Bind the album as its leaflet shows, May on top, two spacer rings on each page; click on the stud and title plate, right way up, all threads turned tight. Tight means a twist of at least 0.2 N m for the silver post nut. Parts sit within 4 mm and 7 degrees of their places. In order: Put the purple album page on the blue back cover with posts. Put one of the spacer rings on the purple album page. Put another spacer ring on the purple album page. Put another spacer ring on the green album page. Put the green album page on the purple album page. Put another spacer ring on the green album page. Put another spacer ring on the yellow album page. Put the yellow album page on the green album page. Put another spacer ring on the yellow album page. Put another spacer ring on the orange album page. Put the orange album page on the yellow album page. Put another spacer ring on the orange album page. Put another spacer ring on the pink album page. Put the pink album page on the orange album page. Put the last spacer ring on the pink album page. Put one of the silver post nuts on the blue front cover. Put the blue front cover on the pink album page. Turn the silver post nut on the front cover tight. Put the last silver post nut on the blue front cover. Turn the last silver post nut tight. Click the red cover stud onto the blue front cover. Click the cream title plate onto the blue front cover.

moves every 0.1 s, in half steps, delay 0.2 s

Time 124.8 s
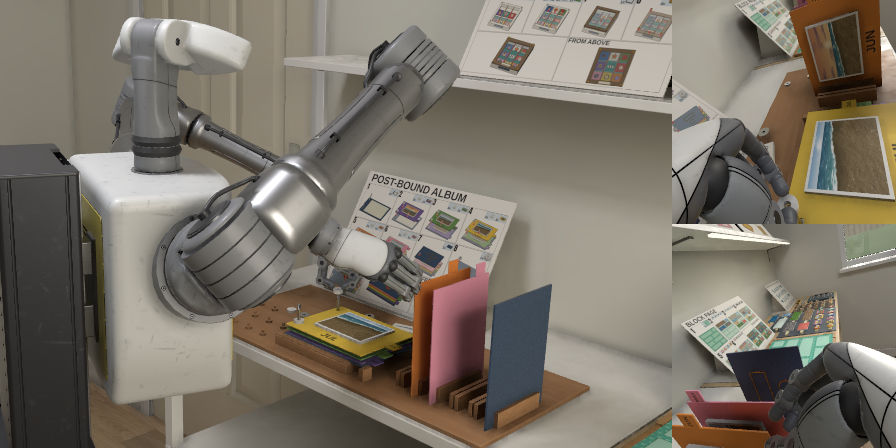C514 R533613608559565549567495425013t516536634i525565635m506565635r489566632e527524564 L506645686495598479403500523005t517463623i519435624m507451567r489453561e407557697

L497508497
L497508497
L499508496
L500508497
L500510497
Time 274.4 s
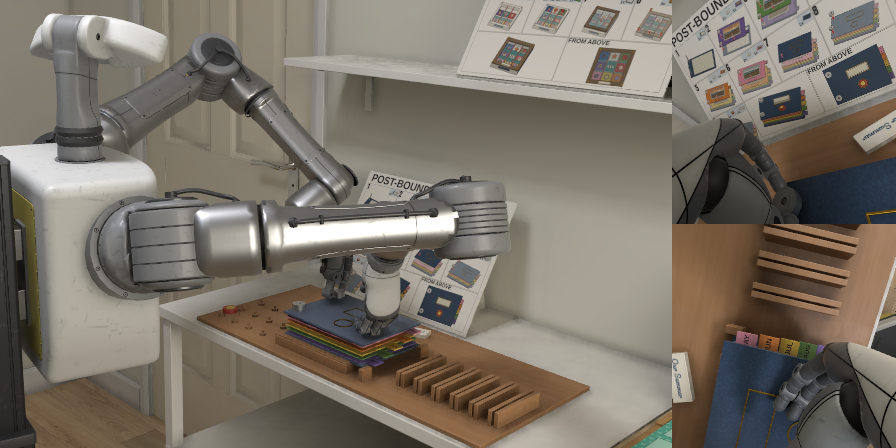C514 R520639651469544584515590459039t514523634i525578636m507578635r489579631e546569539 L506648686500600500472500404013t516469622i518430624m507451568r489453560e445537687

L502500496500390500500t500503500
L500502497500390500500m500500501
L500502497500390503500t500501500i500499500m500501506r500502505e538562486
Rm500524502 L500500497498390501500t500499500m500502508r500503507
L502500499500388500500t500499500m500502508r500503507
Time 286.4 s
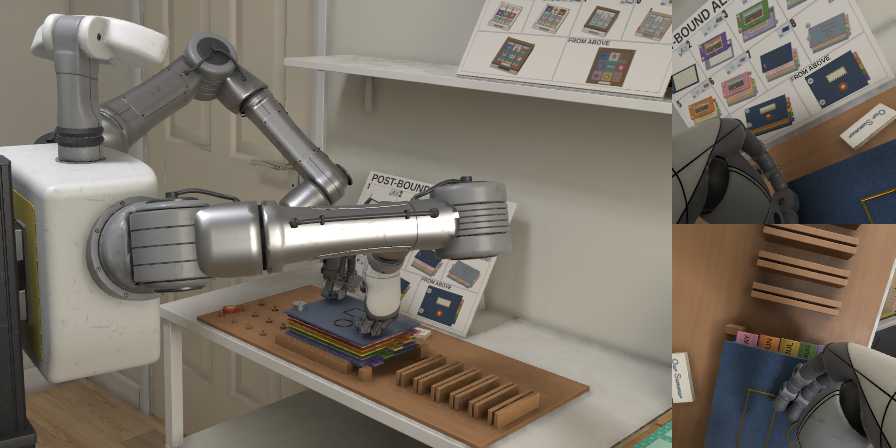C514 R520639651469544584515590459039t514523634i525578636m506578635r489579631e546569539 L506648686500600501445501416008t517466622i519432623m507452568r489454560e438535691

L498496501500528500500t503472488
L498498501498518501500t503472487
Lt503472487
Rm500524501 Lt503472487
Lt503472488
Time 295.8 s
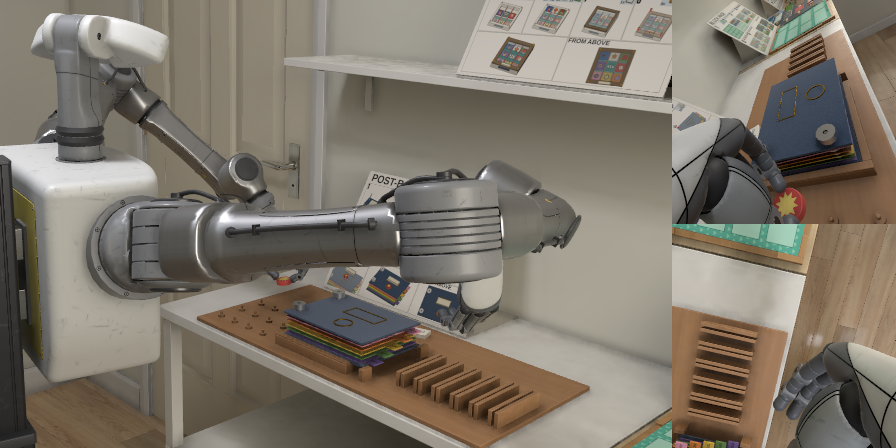C514 R550608578469544584515590459040t514523634i525578636m507579635r489579631e528553466 L483642686499600500405499533013t516470622i518430624m507451568r489453560e394542708

L564504414502488499500
L558504414502490499500
L555502414500490497500e613468438
L549502422500490500500e592482445
L534504442500492500500
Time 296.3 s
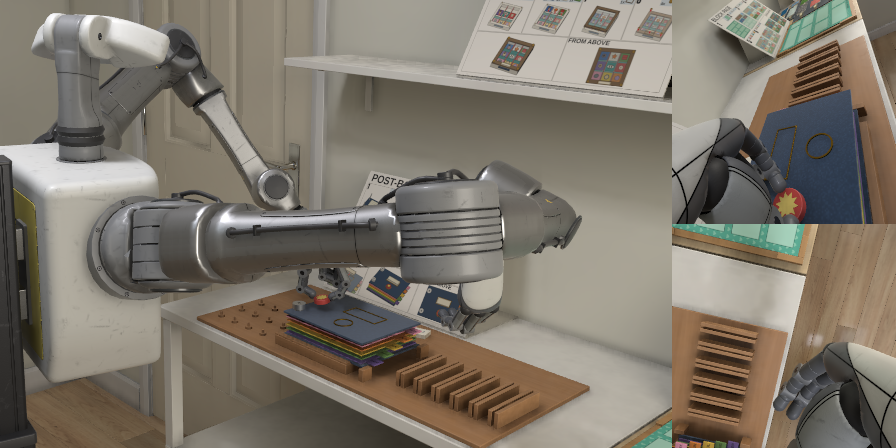C514 R550608577469544584515590459040t514523634i525578636m507579635r489579631e528553466 L502643663500600500403500522013t516470622i518430624m507451568r489453560e427529694

L522502461500494497500
L509500479t500494498
Lt500494498
Lt500493498
Lt500493498
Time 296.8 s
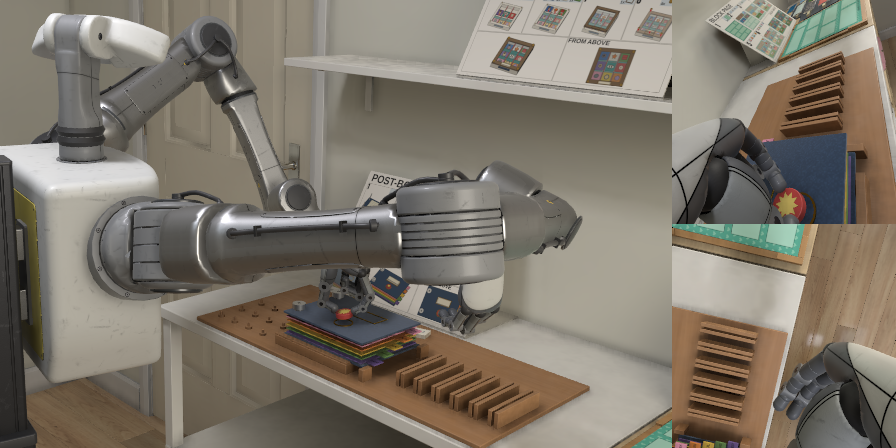C514 R550608577469544585515590459040t514523634i525578636m507579635r489579631e528553466 L509644651500600500401500516013t516470622i518430624m507451568r489453560e438527687

Lt500493498
Lt500494498
Lt500494498
L497498503t500493498
Lt500493498
Lt500493498
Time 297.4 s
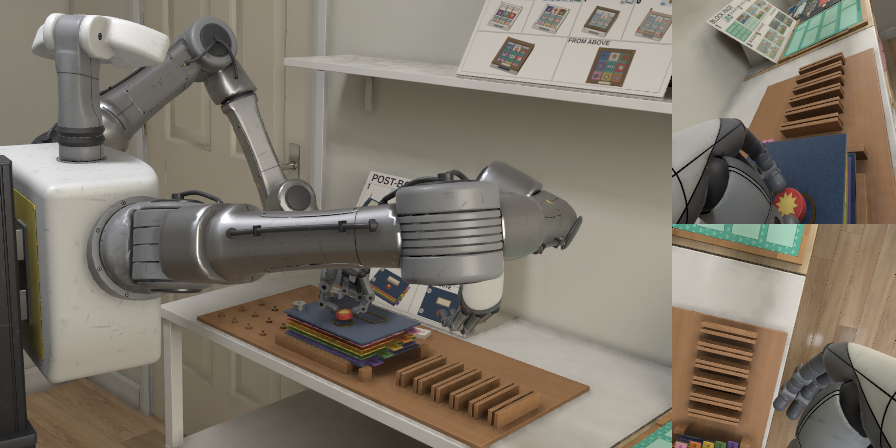C514 R550608577469544585515590459040t514523634i525578636m507579635r489579631e528553466 L509644651500600500401500517013t516470622i518430624m507451568r489453560e437527687

Lt500494498
Lt500494498
L496500498t500493498
L495506497501502502500t500493498
L495508497t500493498
Lt500494498
Lt500494498
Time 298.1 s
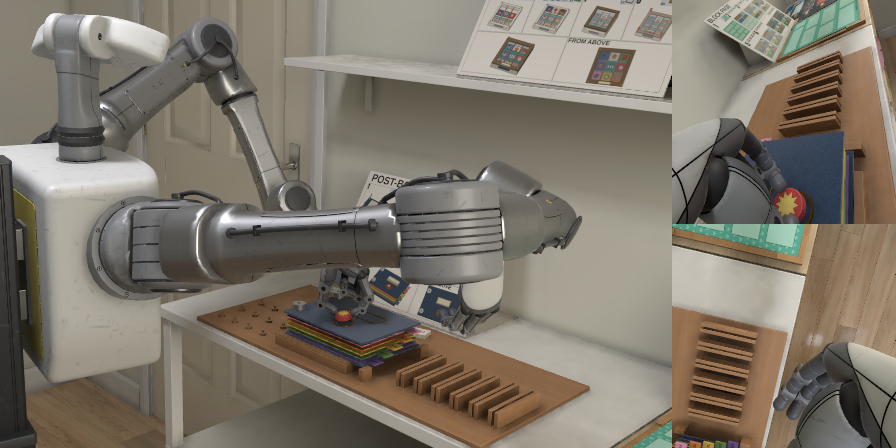C514 R550608577469544585515590459040t514523634i525578636m507579635r489579631e528553466 L509645651499600500402499517013t516470622i518430624m507451568r489453560e438527686

Lt500493498
Lt500493498
Lt500493498
L498500501500498497500t500493498e498512510
L498502501t500493498e495516512
L496504501t500493498e498514510
L496504501t500493498e501512507
L497504500t500493498
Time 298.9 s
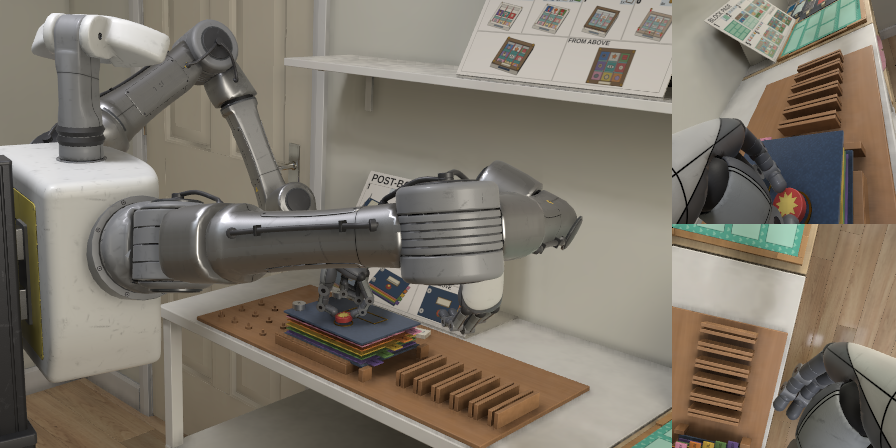C514 R550608577469544585515590459040t514523634i525578636m507579635r489579631e528553466 L509646651501600500401500517013t516470622i518430624m507451568r489453560e438529688

L497508500t500493498
L497512500t500494498
L497516500t500494498
L497520500t500494499
L498522501t500495500
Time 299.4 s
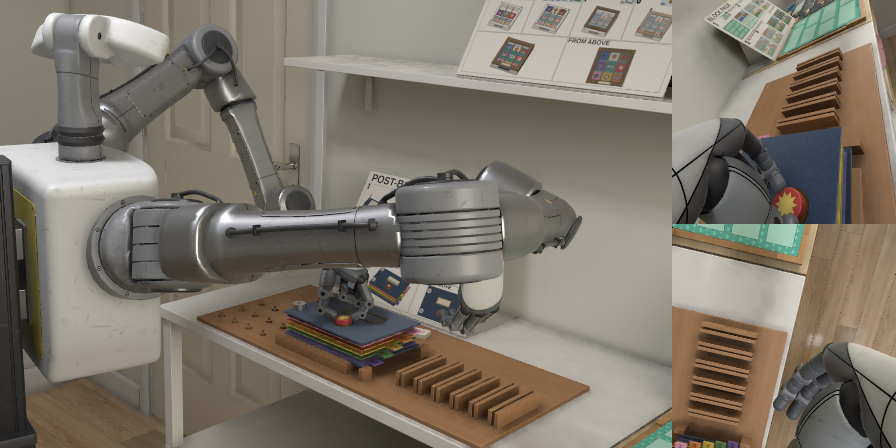C514 R550608577469544585515590459040t514523634i525578636m507579635r489579631e528553466 L509648651501600500401501517014t516470621i518429623m507451568r489453560e438531689

Lt500495501m500500501r500501501
L496512501
L496504501t500494501m500501502r500501502
L496498501
L496494501
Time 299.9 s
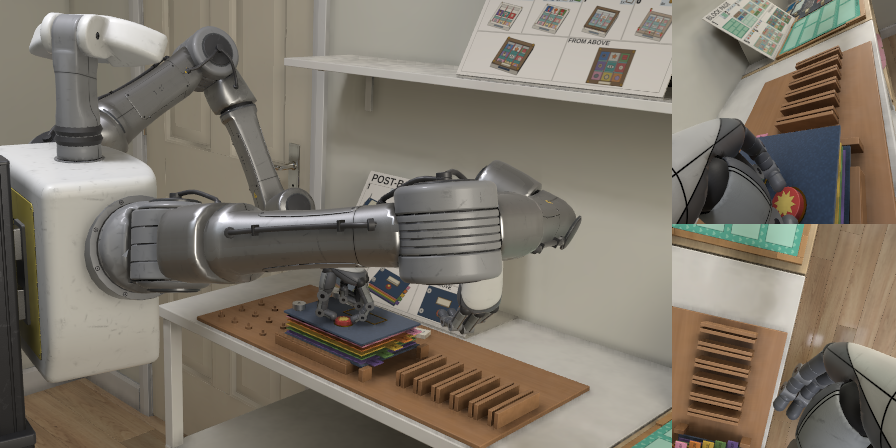C514 R550608577469544585515590459040t514523634i525578636m507579635r489579631e528553466 L509648651501600500401500517014t516471620i518429623m507451569r489454561e438531689

L497492500
hold
hold
hold
L497484500t500497499i500502499
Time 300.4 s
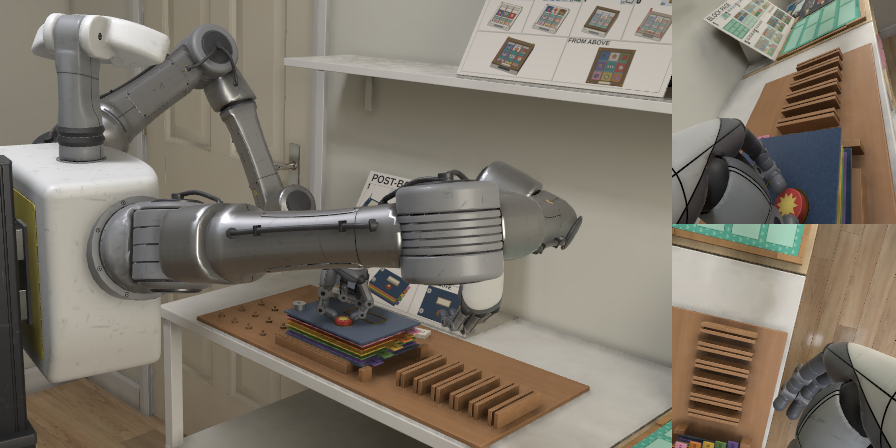C514 R550608577469544585515590459040t514523634i525578636m507579635r489579631e528553466 L509647651500600500401500517013t516470622i518430623m507452570r489454563e438530689

L500468503t500501500i500501500
L516462518500504500500i500497500m500500502r500501501
L534468537500510500500t499507501i499493501m500501506r500501505
L555480555500516500500t499509500i499490500m500500507r500501506
L567494569500518500500t498510500i498489500m500500506r500501506
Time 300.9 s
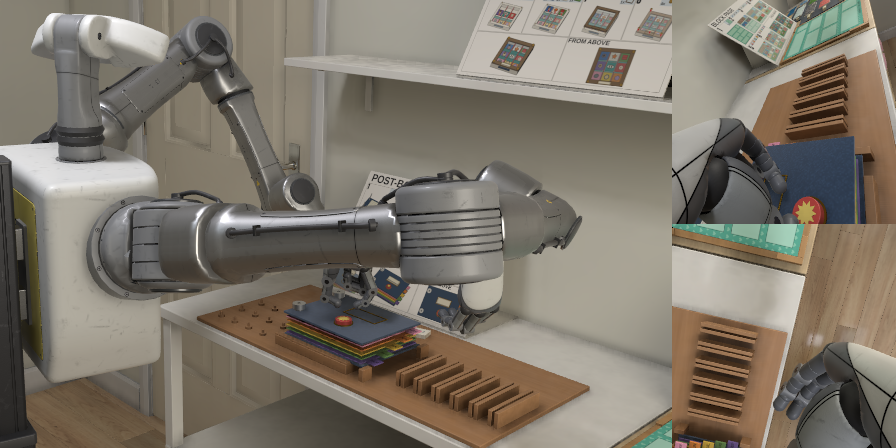C514 R550608577469543585515590459040t514523634i525578636m507579635r489579631e528553466 L513640655501600500402501520014t516471622i518429623m507453572r489455564e434527689

L571500574500520500500t498511503i499489503m500500504r500501504
L572498572499520498500t497511507i499489507m500500503
L572498572499520498500t497515510i500490510e524582519
L568504571502518499500t497511508i500494508r500500501e532584510
L555526558502516499500t498510504i500490505e538586502
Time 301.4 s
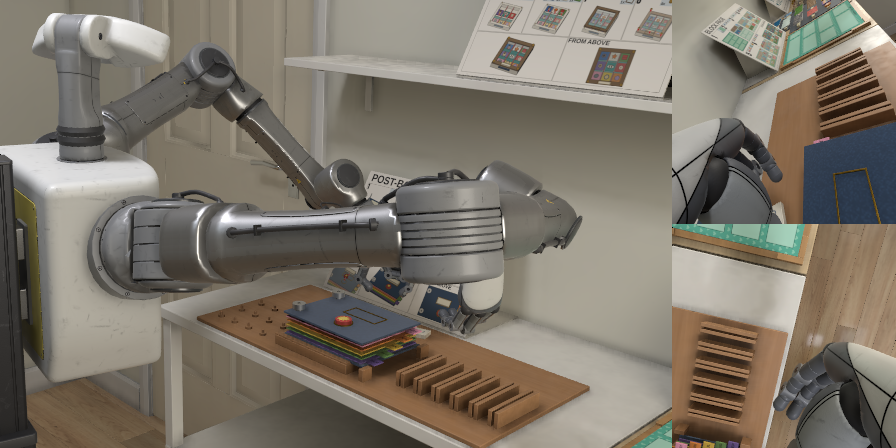C514 R550608577469544585515590459040t514523634i525578636m507579635r489579631e528553465 L533640674500600500408500539042t513489629i516410631m507453580r489457571e437544695

L539546540499512498500t499508501i500489502e536580496
L521550522i500490500e526566496
L505540506
L497522500
Lt500501500
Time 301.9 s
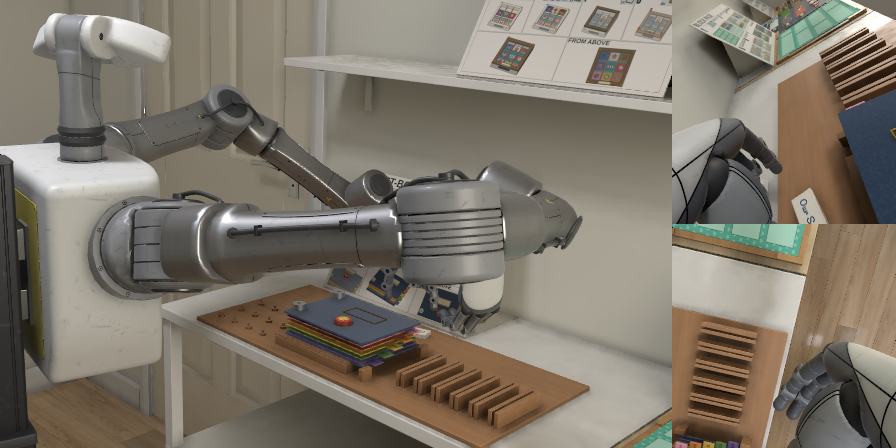C514 R550608577469544584515590459040t514523634i525578636m507579635r489579631e528553465 L543650684500600499412500547061t510501634i516396635m507453580r489457571e444561695

L497498500502500499500
hold
L497502500
L497514500
L500528500
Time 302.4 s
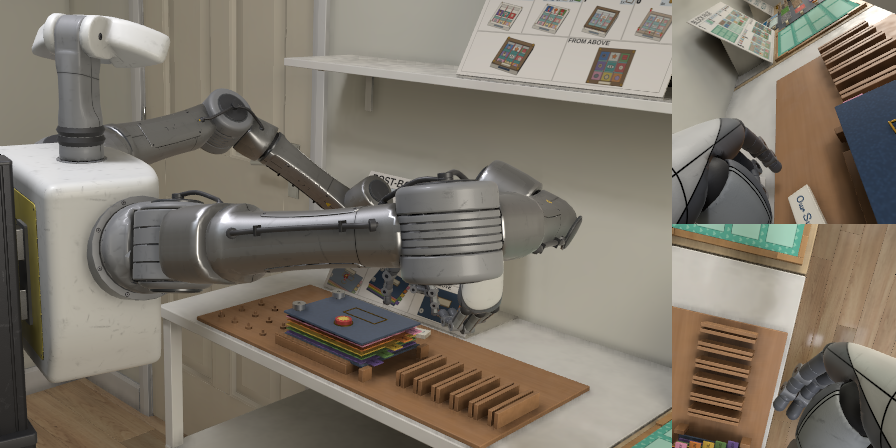C514 R550608577469544585515590459040t514523634i525578636m507579635r489579631e528553465 L543651684500600500412500547062t510502634i516395635m507453580r489457571e444562695

L500538500500502500500
L499544498
L497536500
L496524501
L497512500
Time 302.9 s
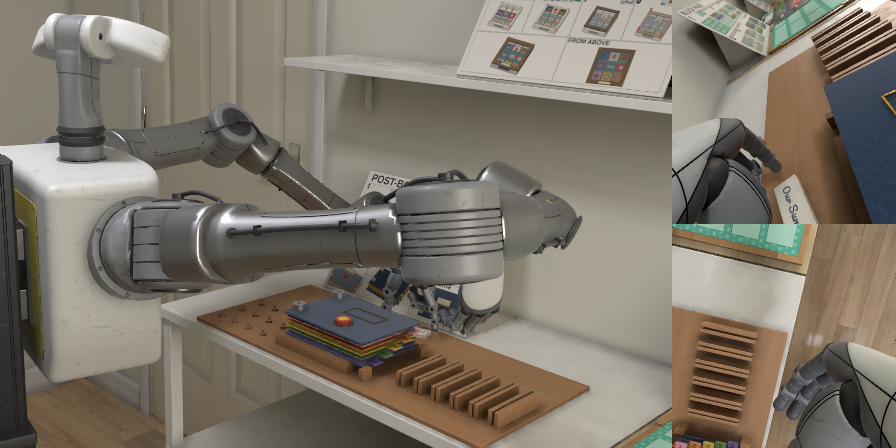C514 R550608577469544585515590459040t514523634i525578636m507579635r489579631e528553465 L544661684500600500412500548062t510502634i516395635m507453580r489457571e446570695

L497504500502500499500
L497498500
hold
hold
hold
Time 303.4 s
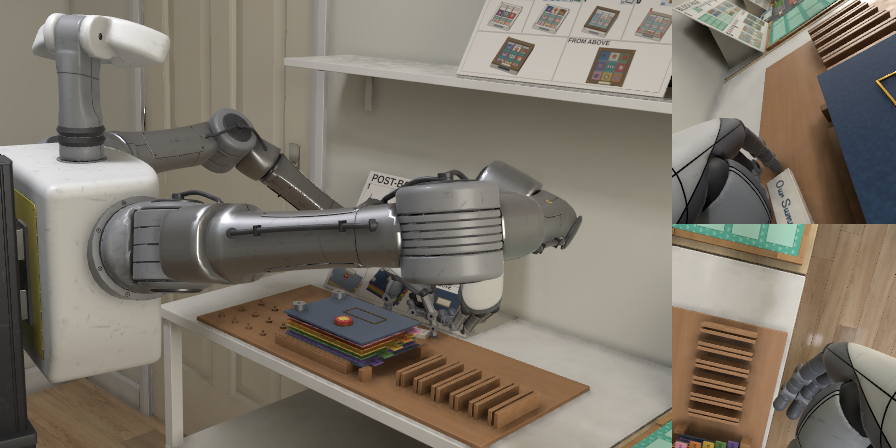C514 R550608577469544585515590459040t514523634i525578636m507579635r489579631e528553465 L544663684500600501412500548062t510502634i516395635m507453580r489457571e446572695

Lt500495500i500505500
Lt501494500i500507500
Lt501494500i500507500
Lt501494500i500507499
Lt501495499i500506498
Lt500494501i500505501r500500499
Lt501490501i501509502m500500497r500500497
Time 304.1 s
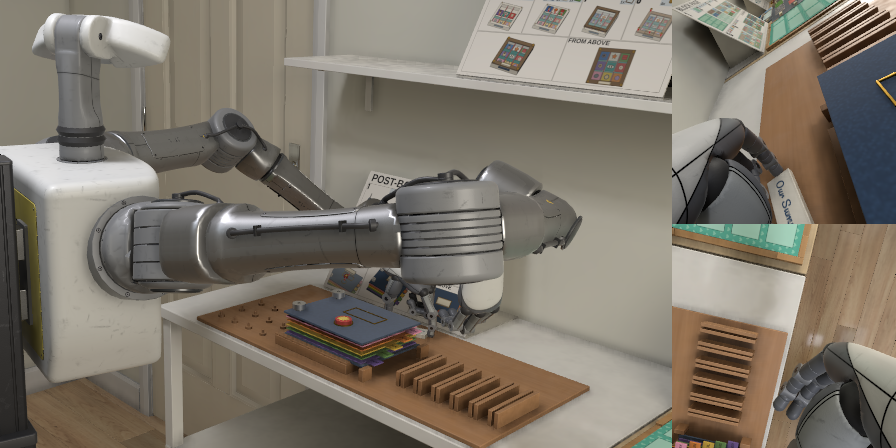C514 R550608577469544585515590459040t514523634i525578636m507579635r489579631e528553465 L544663684500600501412500548052t511496633i516403634m507453580r489457571e446571695

Lt500490501i501510502
Lt500489500i501512500m500500496r500500497
Lt500489500i500511500m500500497r500500497
Lt500489500m500500497r500500497
Lt500489500m500500497r500500497
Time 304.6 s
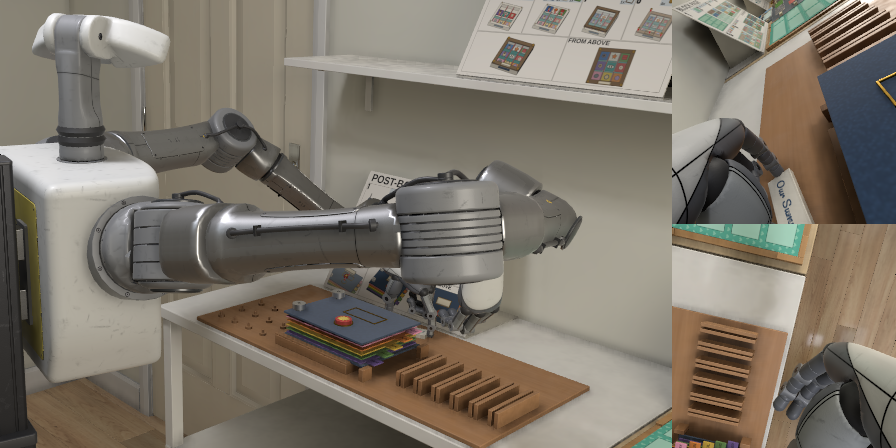C514 R550608577469544585515590459040t514523634i525578636m507579635r489579631e528553465 L544663684500600501412500548051t511495634i516404635m507453576r489457567e446571695

Lt500489500m500500497r500499497
L497494500t501489500m500500497r500499497
L497486500t501489500m500500497r500499497
L497466500t501489500m500500497
L497446500t501489500m500499497r500499498
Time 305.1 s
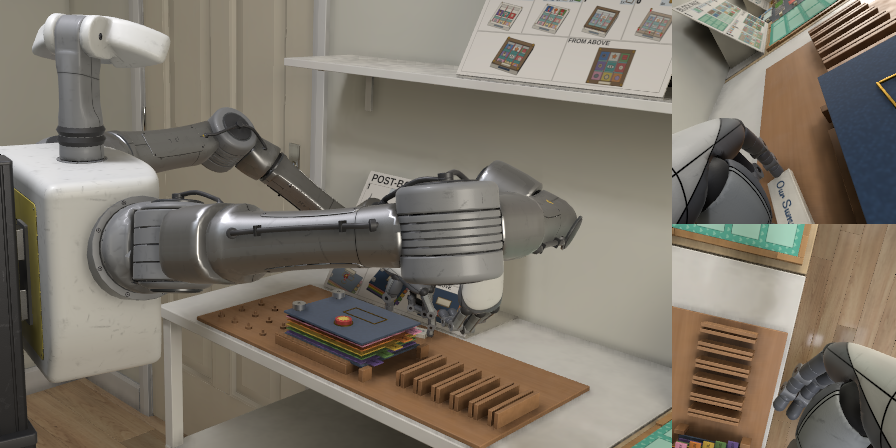C514 R550608577469544585515590459040t514523634i525578636m507579635r489579631e528553465 L544662684500600501412500548051t511495634i516404635m507453571r489455562e446570695

L494424500500504500500t501489500
L492404497500512500500t501489500r500498499
L484416487498530501500t500489500
L473452478498556501500t500489500
L468484472498574501500t500489500
